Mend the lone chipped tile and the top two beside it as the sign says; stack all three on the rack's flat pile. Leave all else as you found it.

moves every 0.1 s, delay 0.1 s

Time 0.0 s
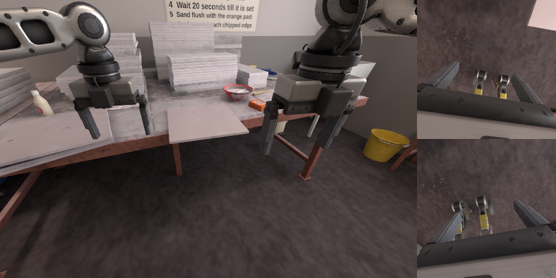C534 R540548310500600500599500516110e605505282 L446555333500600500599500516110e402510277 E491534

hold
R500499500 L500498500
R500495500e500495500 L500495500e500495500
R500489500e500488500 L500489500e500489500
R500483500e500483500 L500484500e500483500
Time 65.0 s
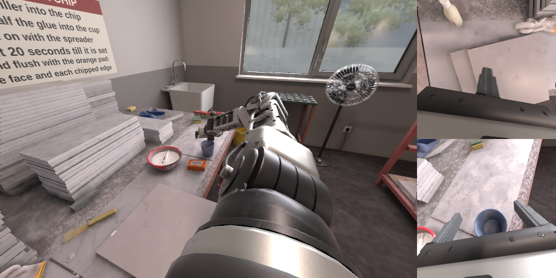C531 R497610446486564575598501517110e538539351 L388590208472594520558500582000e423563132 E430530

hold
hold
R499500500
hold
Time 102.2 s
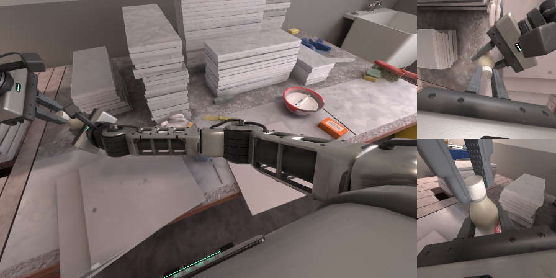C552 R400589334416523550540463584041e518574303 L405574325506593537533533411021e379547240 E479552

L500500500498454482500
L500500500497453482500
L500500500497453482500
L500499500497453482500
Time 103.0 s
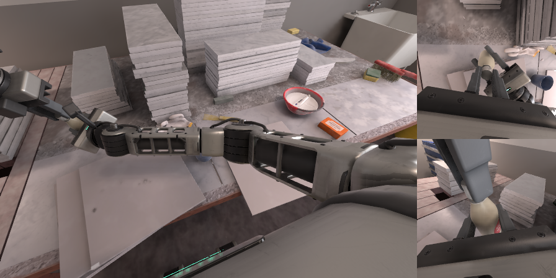C552 R399589334416523550540464584041e518574303 L405573325507593537597484521021e380550241 E479552

L499500500497454483500
L499499500497454482500
L499500500497453482500
L500500500497453482500
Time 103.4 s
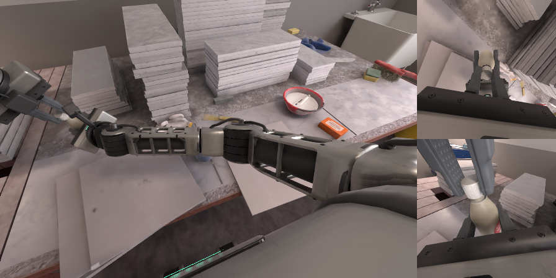C552 R399589334416524550540464584041e517573303 L405573325507593537555465576021e382554242 E479552

L500500500496453482500e503504503
L500500500496453482500
L500499500497454482500
L500500500497454482500
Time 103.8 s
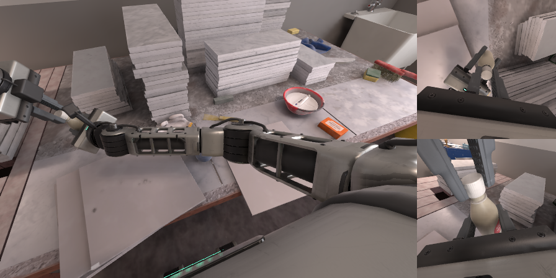C552 R400589334417524550540463584041e517573303 L405573325506593537483464592021e383556243 E479552

L500500500497457483500
L500499500498473489500
L500498499499490496500
L500497498
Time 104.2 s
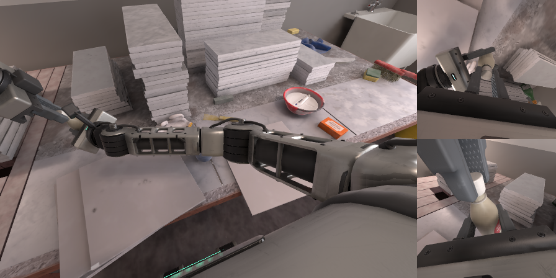C552 R399589334417524550540463584041e517573303 L405573324506593537435475572021e385559244 E479552

L500496499
hold
hold
L500500499
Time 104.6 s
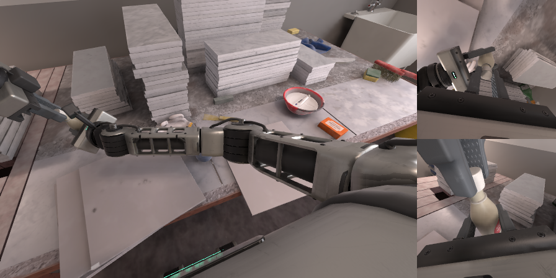C552 R399589334417524550540463584041e517573303 L404572324506593537435475572021e385559245 E479552

hold
hold
hold
R501503501 L500492497
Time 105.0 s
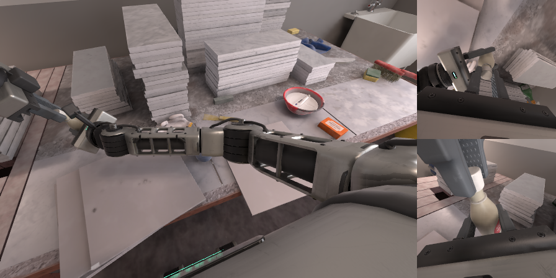C552 R399589334417524550540463584041e517573303 L404572324506593537435475572021e385559245 E479552

R505505503500501500500 L499483493
R526499506502504499500e522504509 L499478492
R549491507503507497500e540505516 L499479492e493486498
R562490509504509496500e550505516 L500487495e494489497
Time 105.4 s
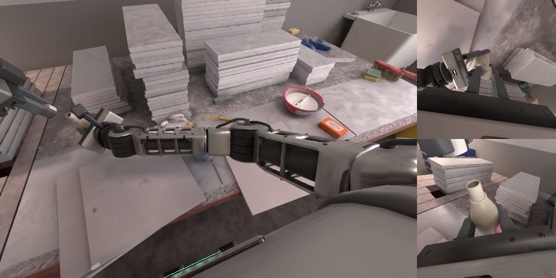C552 R407589335419524554543461582041e521575305 L404565321506593537435475572021e384557245 E479552

R565492509504510496500e550505511
R565495509504510496500e550504507
R566498509504510495500e550503503
R567499509504510495500e551501500
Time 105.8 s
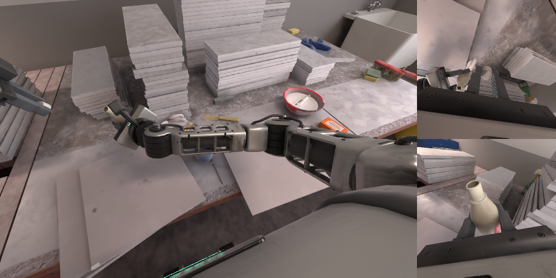C552 R435586339429525565551454573041e543577310 L404563320506593537435476572021e383554244 E479552

R567500509503510495500e551499497
R567500510504510495500e551496495
R567501509504511495500e551492493
R567504508504511495500e550490489
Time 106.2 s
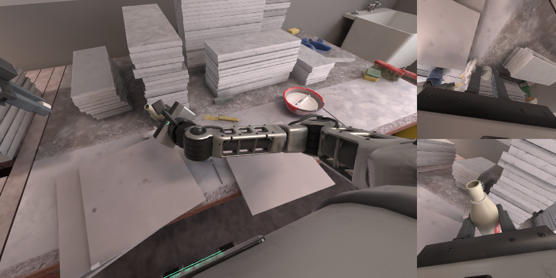C552 R463586343441526576557446563041e565576309 L404563320506593537435476572021e383554244 E479552

R565508508503510495500e549489485
R562516508503509496500e546489482
R559524508503509496500e541489481
R556532507502509495500e535490480
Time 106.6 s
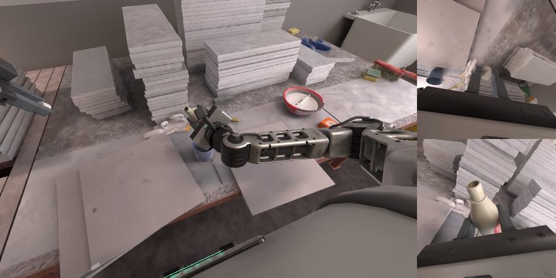C552 R490591346454526585561440552041e585571303 L404563320506593537435476572021e383554244 E479552

R551533506502508496500e528491481
R532522503501505497500
R511509501
hold
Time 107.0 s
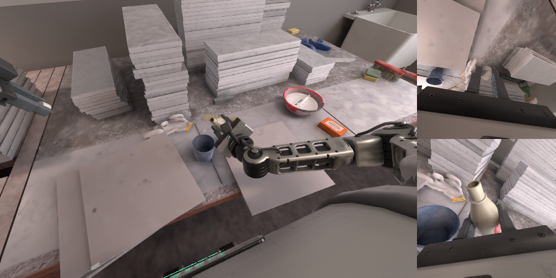C552 R507602348463526589562436545041e597568296 L404563320506593537435475572021e383554244 E479552

hold
R501499501506500492500
R502498502512500484500
R502498502514500481500
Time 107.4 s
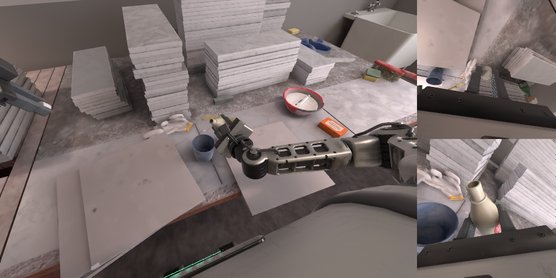C552 R508602348465524591557428541041e597568296 L404563320506593537435475572021e383554244 E479552

R501498501513500482500
R501498501513500482500
R500498501513500483500
R500498500512500484500
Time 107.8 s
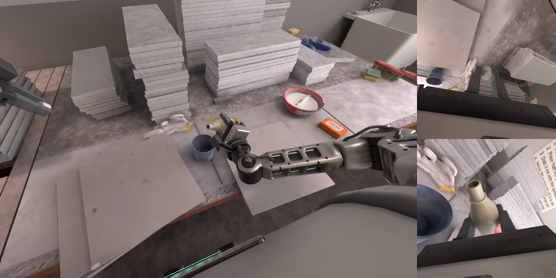C552 R508601349470514594534409524041e594571297 L404563320506593537435475572021e383554244 E479552

R500498500511500484500e494502505
R500498500511500484500
R500498500511500485500
R499499500508500489500
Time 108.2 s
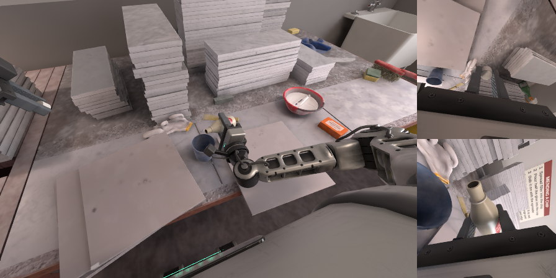C552 R508600349473505596511401508041e591572298 L404563320506593537435475572021e383554244 E479552

R499499500505500493500
R500499500503500495500
R500499500503500496500
R500499500503500496500
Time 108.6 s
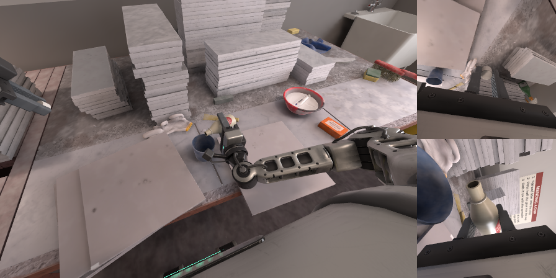C552 R508600349473500596500400500041e590573298 L404563320506593537435475572021e383554244 E479552

R500500500503500496500
R500500500503500496500
R500499499503500496500
R500499499503500495500
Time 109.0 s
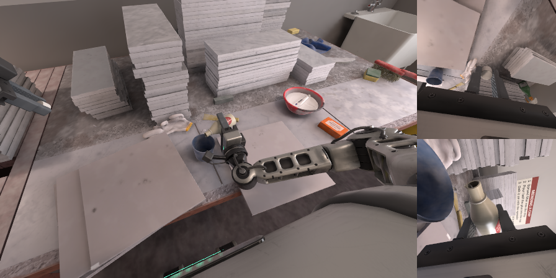C552 R508599349473497596494400496041e590573298 L404563320506593537435475572021e383554244 E479552

R500500500503500496500
R500500501502500497500
R500500500501500499500
hold
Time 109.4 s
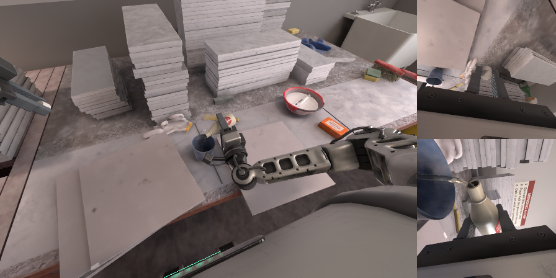C552 R508599349472495596489401492041e589573298 L404563320506593537435475572021e383554244 E479552

hold
hold
hold
hold
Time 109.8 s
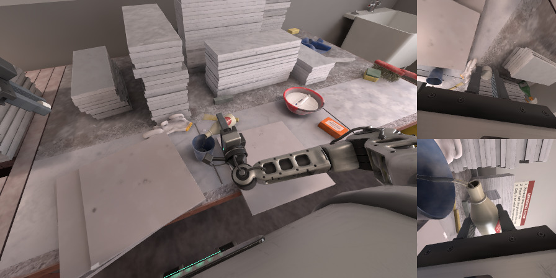C552 R508599349472495596489401492041e589573298 L404563320506593537435475572021e383554244 E479552

hold
hold
hold
hold
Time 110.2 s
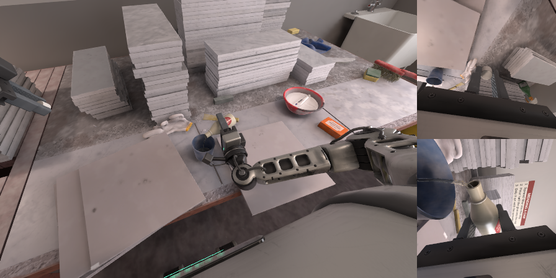C552 R508599349472495596489401492041e589573298 L404563320506593537435475572021e383554244 E479552

hold
hold
hold
hold
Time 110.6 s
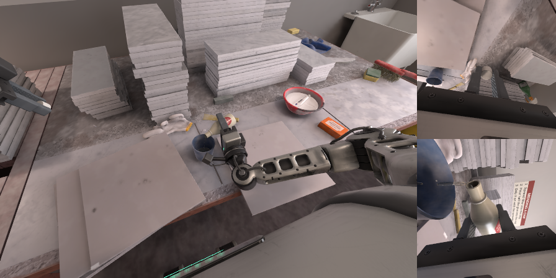C552 R508599349472495596489401492041e589573298 L404563320506593537435475572021e383554244 E479552

hold
hold
hold
hold
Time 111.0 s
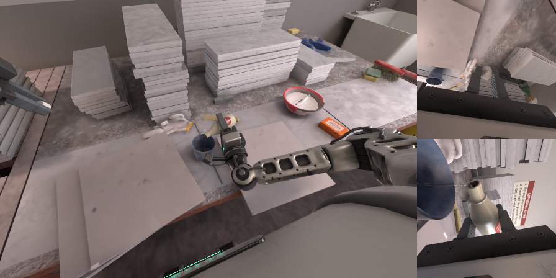C552 R508599349472495596489401492041e589573298 L404563320506593537435475572021e383554244 E479552

hold
hold
hold
hold
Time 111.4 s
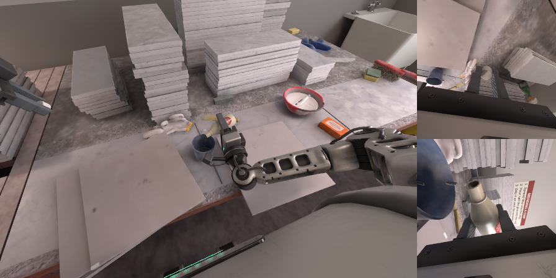C552 R508599349472495596489401492041e589573298 L404563320506593537435475572021e383554244 E479552

hold
hold
hold
hold
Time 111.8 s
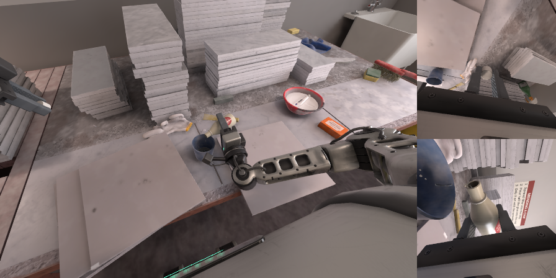C552 R508599349472495596489401492041e589573298 L404563320506593537435475572021e383554244 E479552

hold
hold
hold
hold
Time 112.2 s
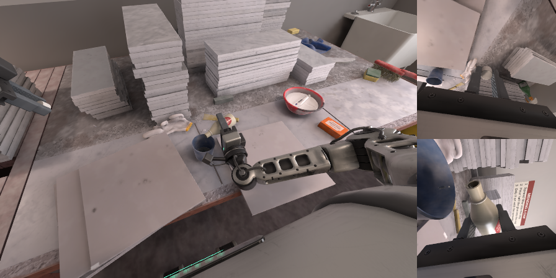C552 R508599349472495596489401492041e589573298 L404563320506593537435475572021e383554244 E479552

hold
hold
hold
hold
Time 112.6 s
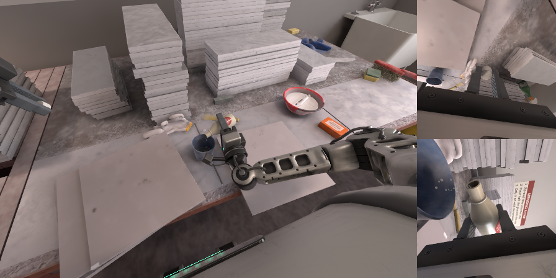C552 R508599349472495596489401492041e589573298 L404563320506593537435475572021e383554244 E479552

R500500500499500501500
R500500500495500507500
R500501500491500513500
R500502500489500515500e503497500
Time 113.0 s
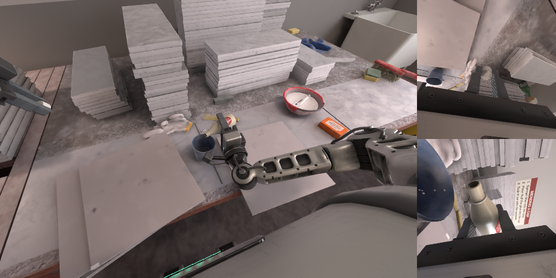C552 R508599348473498596496400497041e590573298 L404563320506593537435475572021e383554244 E479552

R500502500489500515500
R500501500493500510500
hold
hold
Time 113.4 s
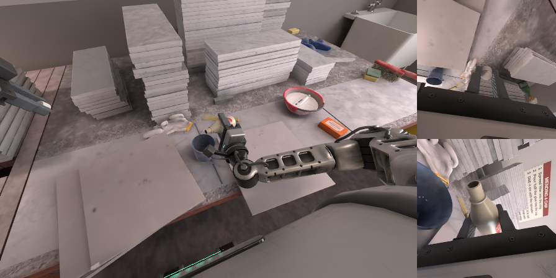C552 R508600349473505596514401509041e591572298 L404563320506593537435475572021e383554244 E479552

hold
hold
hold
hold
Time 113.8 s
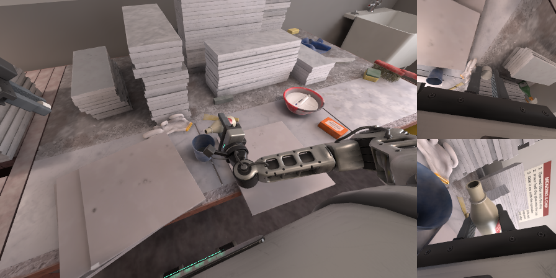C552 R508600349473505596513401509041e591572298 L404563320506593537435475572021e383554244 E479552

hold
hold
R500501500494500508500
R500502500489500515500
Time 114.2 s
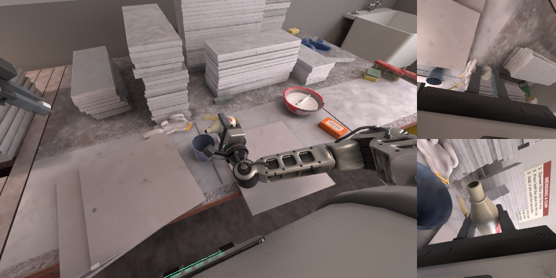C552 R508600349472506596514402510041e591572298 L404563320506593537435475572021e383554244 E479552

R500502500487500518500
R500502500486500519500
R499502500486500520500e507493499
R499501499486500520500
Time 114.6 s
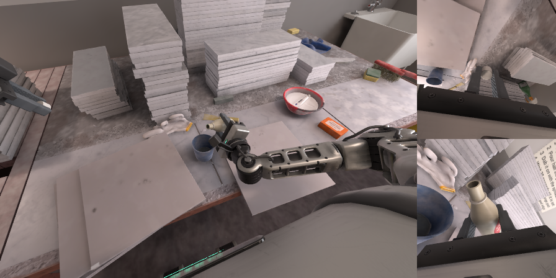C552 R508601349469517594541413529041e594571297 L404563320506593537435475572021e383554244 E479552

R498501498486500519500
R497502498487500518500
R498501499492500511500
hold
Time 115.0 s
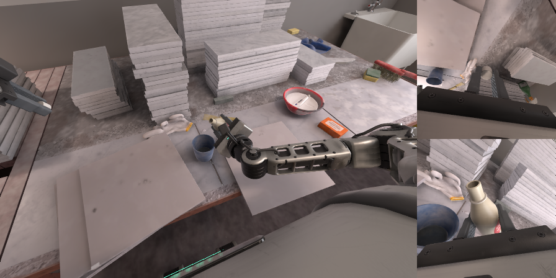C552 R507602348464526590562435544041e596569296 L404563320506593537435475572021e383554244 E479552

hold
hold
R500500500500500500500
hold
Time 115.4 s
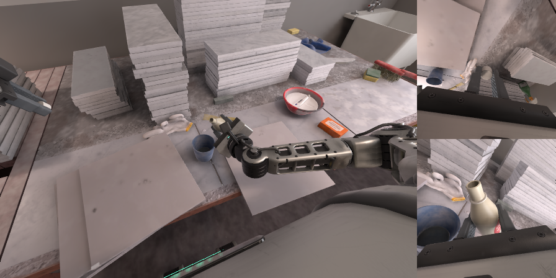C552 R507602348463526589562435544041e597568296 L404563320506593537435475572021e383554244 E479552

hold
hold
hold
R479484497499497502500
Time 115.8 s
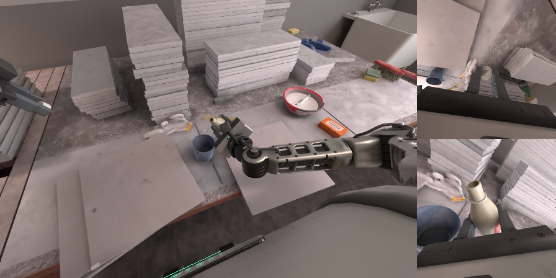C552 R507602348463526589562436545041e597568296 L404563320506593537435475572021e383554244 E479552

R458469495499494504500e478505517
R448466494498492504500e469507521
R447472494498492504500e466508520
R445479493498491504500e461510518
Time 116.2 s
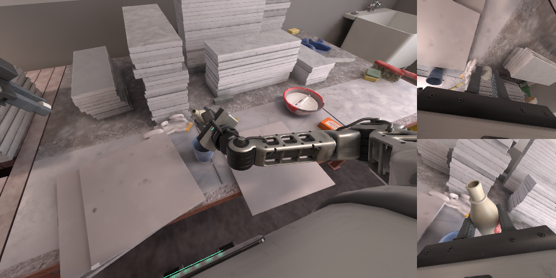C552 R490591346454526585561440551041e589570301 L404563320506593537435475572021e383554244 E479552

R442487493497491504500e457510516
R439493492497491504500e454510513
R438497492497491505500e453509509
R438500491497490505500e454507506
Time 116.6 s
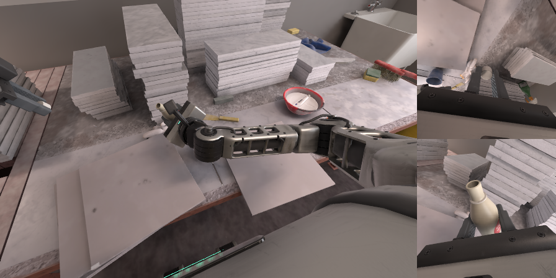C552 R464585343442526577557446561041e570575308 L404563320506593537435475572021e383554244 E479552

R438500492496490504500e454504504
R438500492496491504500e453502502
R438501492497491505500e454499500
R439503491497490505500e454498498
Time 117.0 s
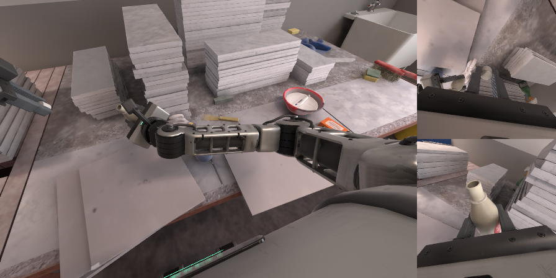C552 R437585339431526567552453571041e550577310 L404563320506593537435475572021e383554244 E479552

R439505492496490504500e454496494
R439508492496491504500e453495491
R442510492496491504500
R455508492497493503500
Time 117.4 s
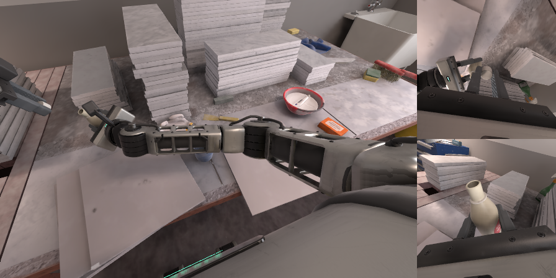C552 R411588336421524556544460580041e529575308 L404563320506593537435475572021e383554244 E479552

R469503494498495502500
R485501497
R496500500499499500500
L500500500
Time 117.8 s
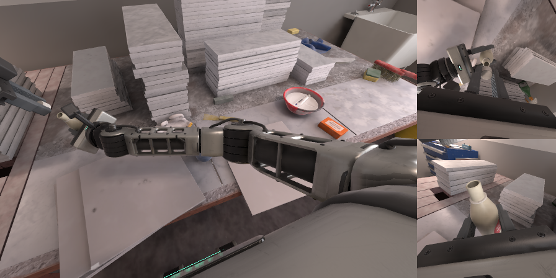C552 R399589334417523550540463584041e517573303 L404563320506593537435475572021e383554244 E479552

hold
hold
hold
R500501500e500495504
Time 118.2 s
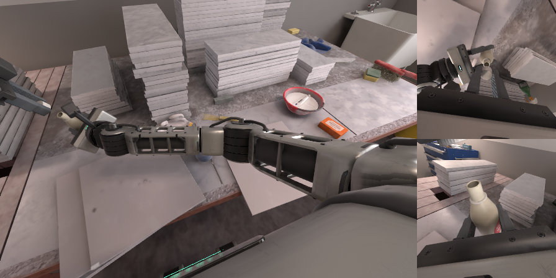C552 R399589334417524550540463584041e517573304 L404563320506593537435475572021e383554244 E479552

Re499486510
R500500500e498480513
Re497478513
Re496477512
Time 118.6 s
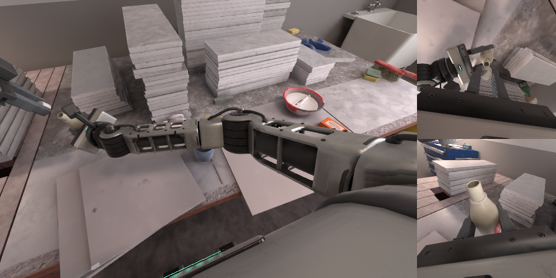C552 R399589334417523550540463584041e517568307 L404563320506593537435475572021e383554244 E479552

Re495476511
Re495479509
hold
hold
